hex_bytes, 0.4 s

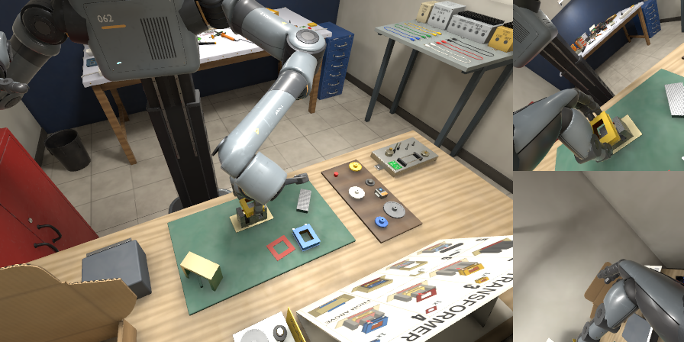R -437 225 371, 86 13 -50, -52 19 -83, 96, tips 17 -13 122, 29 106 123, 6 107 125, -18 107 121. L -29 546 431, -1 100 0, 40 1 -92, 52, tips 17 -13 123, 27 -81 125, 6 -81 124, -14 -42 56. Base. Camera 637, -2 71 70, 100 3 0

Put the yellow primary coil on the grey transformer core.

8008008008008008000008008008008008008008008008008008008008057F184281D80781C9CF800800800800800800800800800800800800800800800
